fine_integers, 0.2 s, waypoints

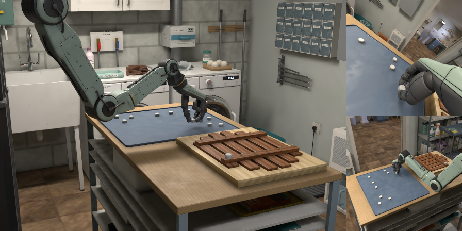R 676 239 47, 0 0 -100, 100 8 0, 13, tips 20 39 149, 31 71 150, 8 71 150, -13 51 68. Base. Camera 27 -1492 568, 30 92 -27, 95 -31 0
67566,23891,4707,21295,23084,69,1309,1957,3891,14880,3107,7124,15001,802,7096,14977,-1339,5063,6803,0,0,0

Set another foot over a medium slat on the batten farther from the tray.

67579,22036,7465,21305,23087,55,0,2058,4983,14585,2986,6603,14833,787,6701,14834,-1336,5070,6779,1,0,-1
